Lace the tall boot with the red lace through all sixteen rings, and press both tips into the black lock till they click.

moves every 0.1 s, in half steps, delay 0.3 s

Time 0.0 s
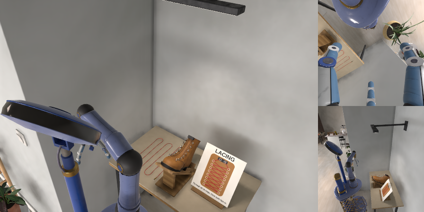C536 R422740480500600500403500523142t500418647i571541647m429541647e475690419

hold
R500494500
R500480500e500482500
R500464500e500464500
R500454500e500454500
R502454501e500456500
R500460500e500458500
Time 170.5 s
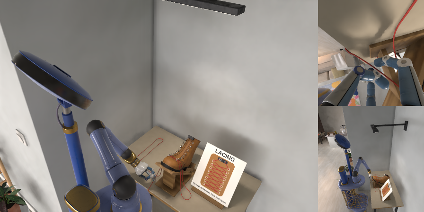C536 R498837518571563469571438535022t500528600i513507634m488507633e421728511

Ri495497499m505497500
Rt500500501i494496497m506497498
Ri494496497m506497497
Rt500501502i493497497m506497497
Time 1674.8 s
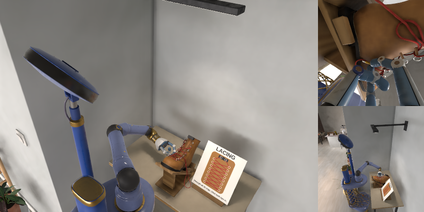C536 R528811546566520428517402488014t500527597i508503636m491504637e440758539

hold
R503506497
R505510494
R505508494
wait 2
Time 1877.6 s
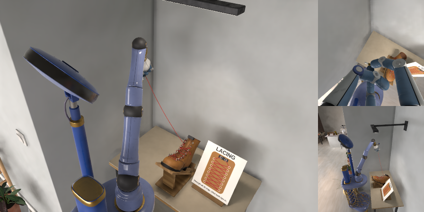C536 R481684580505590543579523443014t500528599i508503633m492503633e472692503

R493474506522500499500
R491466500527500499500
R493466506528498497500
R493468510528498497500
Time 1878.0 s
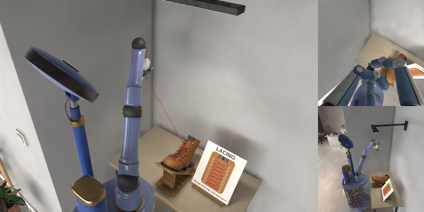C536 R480682581506587550579527445014t500528599i508503633m492503633e471688495

R491470505524500500500
R495480502515500500500
hold
hold
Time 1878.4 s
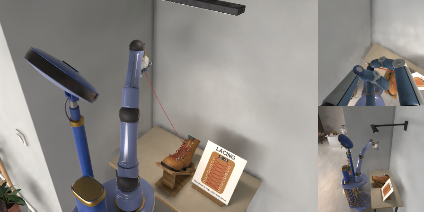C536 R479675582506576565579535451014t500528599i508503633m492503633e469683483

hold
hold
hold
R500500500
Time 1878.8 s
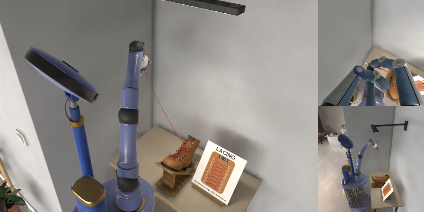C536 R479674583506574567580536452013t500527599i508503633m492503633e469682482

hold
hold
hold
hold
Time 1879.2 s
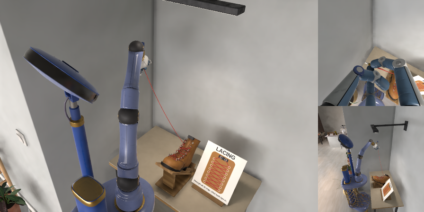C536 R479674583506574567580536452014t500528599i508503633m492503633e469682482

hold
hold
hold
hold
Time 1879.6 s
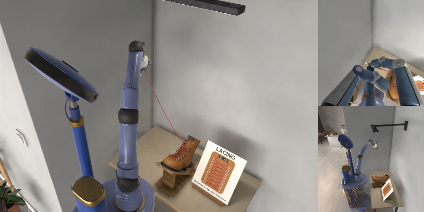C536 R479674583506574567580536452013t500528599i508503633m492503633e469682482

hold
R497510497498488490500
R493520492493474481500
R491528487490462474500
R490536484487454466500
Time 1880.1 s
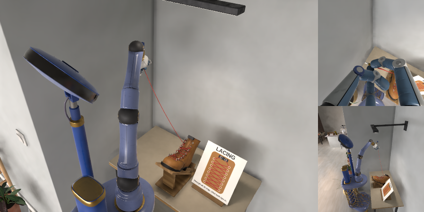C536 R478675583506575566582534454014t500528599i508503633m492503633e469682481

R491540485486450463500
R491542485485450465500
R496562485480452471500
R501580483475452478500
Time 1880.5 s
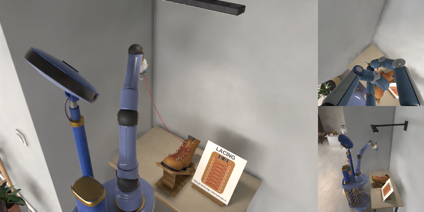C536 R476684579504580560599506486014t500528599i508503633m492503633e468681476

R505590485473454481500
R506590487473454481500
R507592485473454481500
R507592485471454481500
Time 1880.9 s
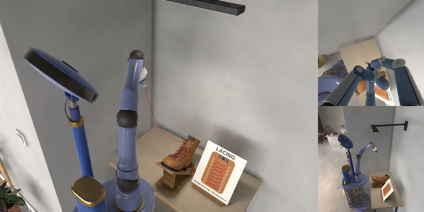C536 R476698576500587549598491516013t500527599i508503633m492503633e469681474

R508592486471454481500
R510590487473454481500
R515582487478450486500
R522572486483444490500
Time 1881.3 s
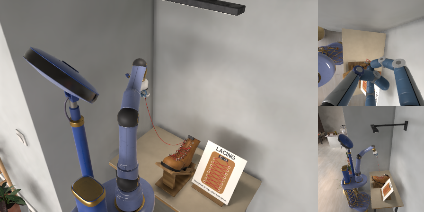C536 R477719573500595530585484551013t500528599i508503633m492503633e469681477

R526562485485440493500
R530560487487438494500
R532560488489438495500
R532560488490438493500
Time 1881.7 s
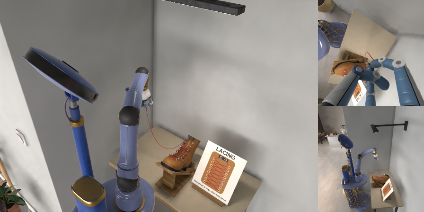C536 R481735570499599516556487582013t500527599i508503633m492503633e471682480

R533558486490438493500
R532556488489436495500
R535554490489436495500
R541556492490438493500
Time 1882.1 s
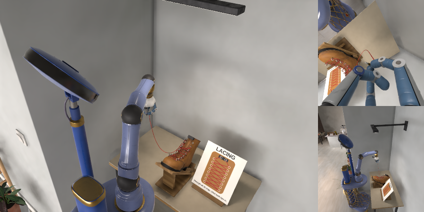C536 R488748567498600508513493599013t500528599i508503633m492503633e473683483

R550556496499442488500
R561560501507444484500
R568556504513446480500
R572554506514448478500
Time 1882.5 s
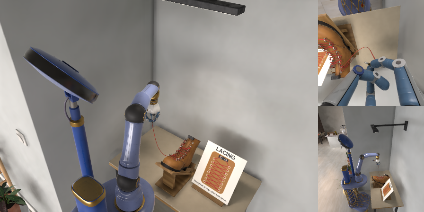C536 R497760565501600501467499595013t500528599i508503633m492503633e477685487

R575554505514448478500
R576552501516450479500
R575546485522466475500
R576540468530484472500
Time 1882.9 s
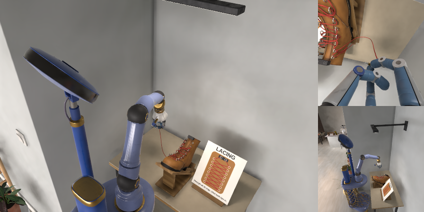C536 R513773567513598513433499575013t500527599i508503633m492503633e480685486

R570532457532494473500
R567528453530498478500
R558520458519500487500
R555514461507502494500
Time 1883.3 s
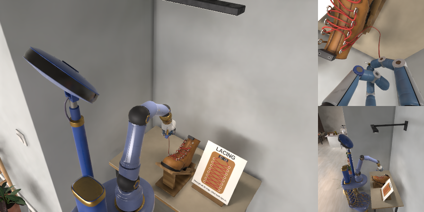C536 R531783561528589536421500562013t500528599i508503633m492503633e480683480

R550510461
R550506463
R548502462
R548500462
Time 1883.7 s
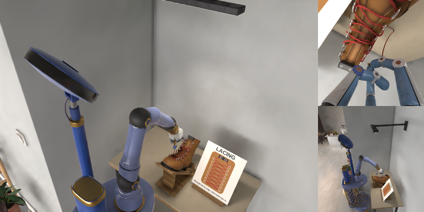C536 R541786554532586540422500562013t500527599i508503633m492503633e483683477

R547502464
R547506464
R547512464
R545520463497500503500e529510500
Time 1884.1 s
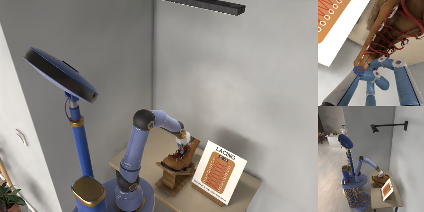C536 R551786546532586540422500562013t500528599i508503633m492503633e487683474

R538526460480500515500
R530532457463500529500
R530536452452502538500
R533538447450502537500
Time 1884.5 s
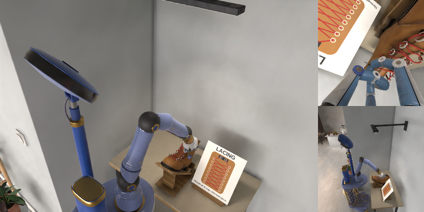C536 R561791536525591532421500562013t500528599i508503633m492503633e494685474

R534534439461500528500
R537528431475500517500
R542522422487500509500
R545518419
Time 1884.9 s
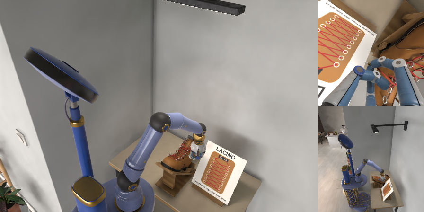C536 R567798526504600505422500562013t500527599i508503633m492503633e507694482

R548516418
R545514419
R545514419
R544514421
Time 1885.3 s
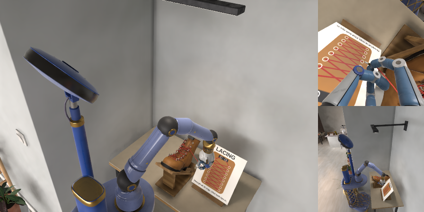C536 R576802508499600500422500562013t500528599i508503633m492503633e514697479

R538512436
R525508454
R512502477
R505500494
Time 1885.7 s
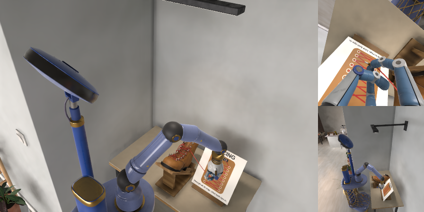C536 R586806491499600500422500562013t500527599i508503633m492503633e520700472

hold
R500500500
hold
hold
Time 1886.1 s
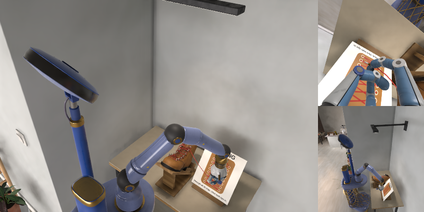C536 R587806489500600500422500562013t500528599i508503633m492503633e521700471

hold
hold
R499516482
R499536464
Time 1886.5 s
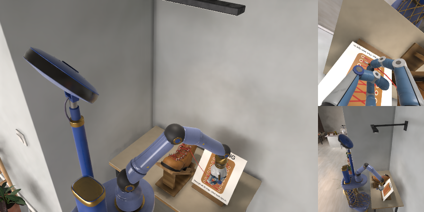C536 R587806489500600500422500562013t500528599i508503633m492503633e521700471

R501550448
R501558439
R499562434
R498562436
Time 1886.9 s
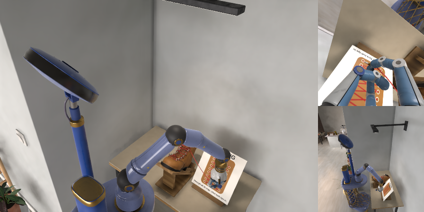C536 R587812483500600500422500562013t500527599i508503633m492503633e523702469

R497564444
R493564457
R487564481
R479562502
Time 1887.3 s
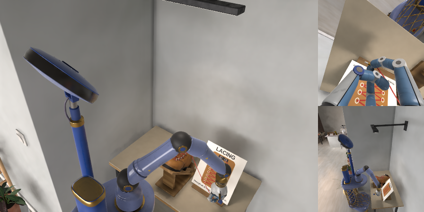C536 R587826469499600500422500562013t500528599i508503633m492503633e529707463

R475556517
R475548522
R473534525
R473522530
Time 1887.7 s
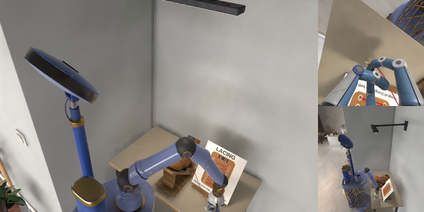C536 R583840469500600500422500562013t500527599i508503633m492503633e534713463

R470516533
R473514532
R474512528
R478510525
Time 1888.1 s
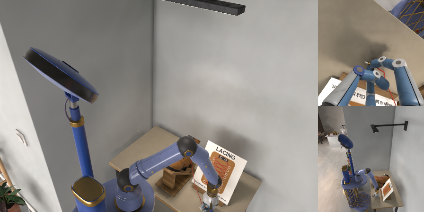C536 R577846475500600499422500562013t500528599i508503633m492503633e535714467

R486506516
hold
hold
hold
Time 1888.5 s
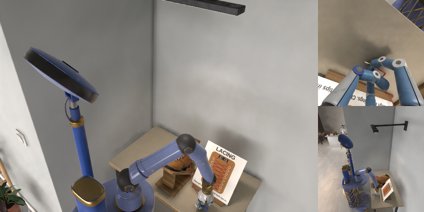C536 R573848480500600499422500562013t500528599i508503633m492503633e534715471

hold
R500502500
hold
R500502500
R500502500
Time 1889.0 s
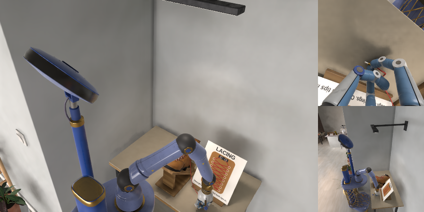C536 R573848480500600500422500562013t500528599i508503633m492503633e534715471

R500504500
R500504500
hold
R500500500
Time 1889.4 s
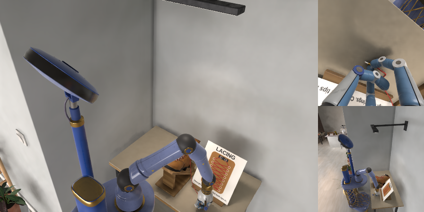C536 R573849480500600500422500562013t500528599i508503633m492503633e535715471

hold
hold
hold
hold
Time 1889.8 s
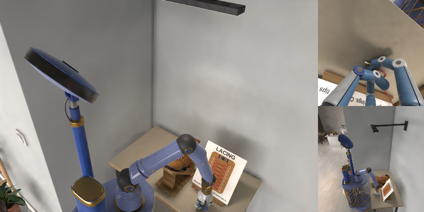C536 R573849480500600500422500562013t500528598i508503633m492503633e535715471

hold
Rt500500499i497500498m503500498
Rt500500499i499500500m501500500
R500500500501500498500t500499501i501500500m499500500
Rt500498502i501501500m498501500
Rt500497502i502501500
Rt500497501i503502500m497502500
R500496500t500482517i506505500m495504500
R500492500t500477523i506505500m495505500
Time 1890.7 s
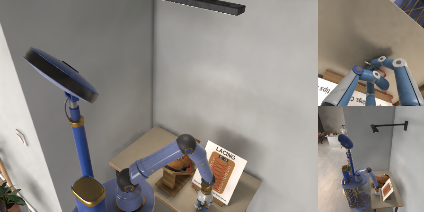C536 R573849480501600500422501562014t500526599i508503633m491503633e534715471

R500488500t500475524i503503500m497503500
R498486499t500479517i499500500m500501500
R498486499t500485511i497499500m503499500
R500488500t500490506
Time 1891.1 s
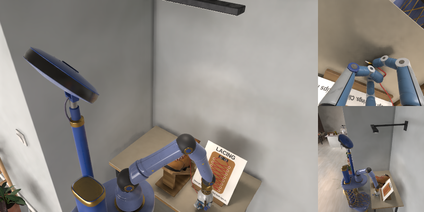C536 R573847480501600500422501562008t500504621i514508633m486507633e534714471

Rt500494503
hold
hold
Rt500504503
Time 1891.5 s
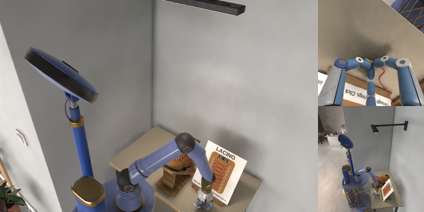C536 R573845480501600500422501562009t500489632i511507633m489507633e533712471

Rt500504503
Rt500509496
Rt500510494
Rt500510494
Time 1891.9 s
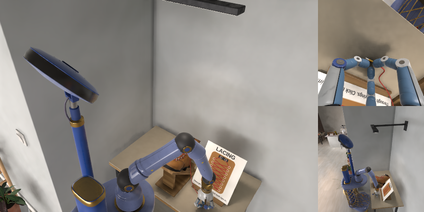C536 R573845480501600500422500562008t500490634i511507633m489506632e533712471

Rt500509494
Rt500509493
Rt500509493i500499500
Rt500509493
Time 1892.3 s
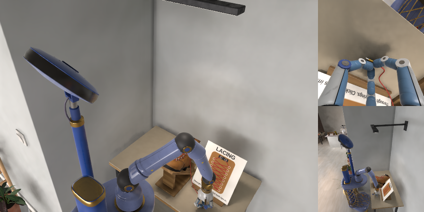C536 R573845480501600500422500562002t500500629i511508633m489507633e533712471

Rt500509493
Rt500508492
Rt500508492
Rt500507492
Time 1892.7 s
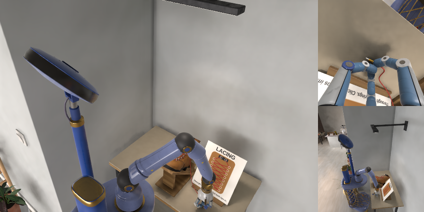C536 R573845480501600500422500562008t500509623i512507633m488507633e533712471

Rt500507492
Rt500507491
Rt500506491
Rt500506491
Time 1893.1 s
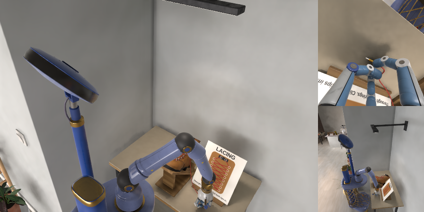C536 R573845480501600500422500562014t500519612i511507633m489507633e533712471

Rt500504493
hold
hold
R496504500
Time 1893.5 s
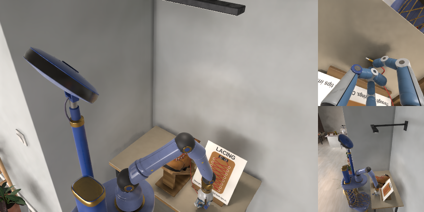C536 R573845480501600500422500562019t500526602i511507633m489507633e533712471

R493508501t500500501
R495514502
R497514501t500499498
R500510500t500499499
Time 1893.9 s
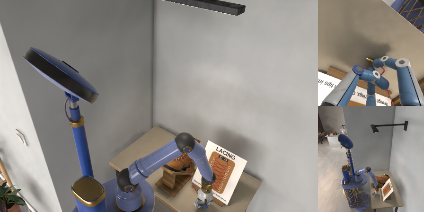C536 R572846480500600500422500562020t500527599i511507633m489507633e533713471

Rt500499499
Rt500500499
hold
Rt500501500
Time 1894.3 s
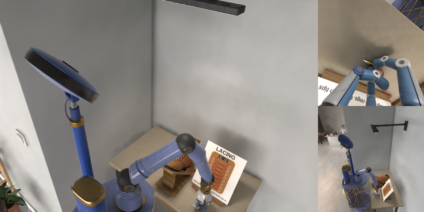C536 R572848480501600500422500562019t500527598i511507633m489507633e534714471

hold
R500502500t500501502
R500504500
hold
R500502500t500499499
R500504500
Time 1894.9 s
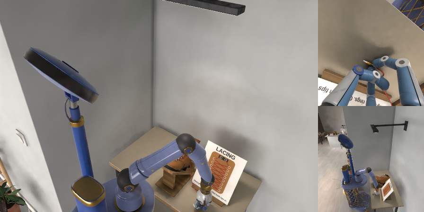C536 R572849480501600500422500562020t500528600i511507633m489507633e534715471

R500500500
Rt500500498
Rt500500499
hold
Rt500500501
Rt500500502
Ri497498501m503498501
hold
Rt500500498i496498499m504498500
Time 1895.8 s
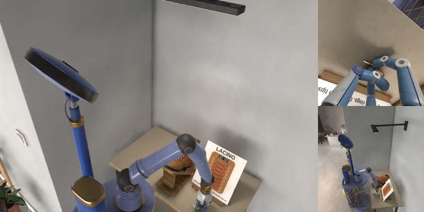C536 R572849480501600500422500562019t500527598i511506632m489506632e534715471

Ri495497498m504498499
Rm504498499
hold
Ri496499498
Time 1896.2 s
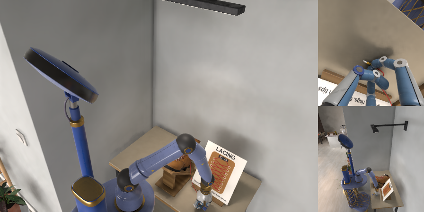C536 R572849480501600500422500562015t500527598i509505633m492505633e534715471

Rt500500501
hold
Rt500500502
Rt500501502
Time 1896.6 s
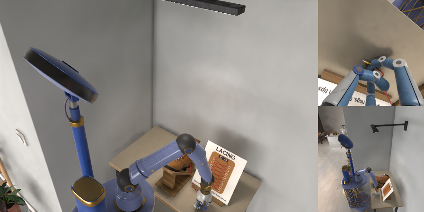C536 R572849480501600500422500562013t500527597i508503633m492503633e534715471

hold
hold
R500498500
R500494500
